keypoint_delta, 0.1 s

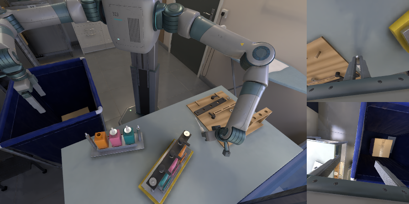R -596 559 503, 0 100 0, -46 0 89, 128. L 323 749 416, -9 87 48, -98 0 -18, 13. Base. Camera 789, 1 74 67, 100 -1 0

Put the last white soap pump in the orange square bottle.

R500500500 L491432499507502497498502494 B500500500
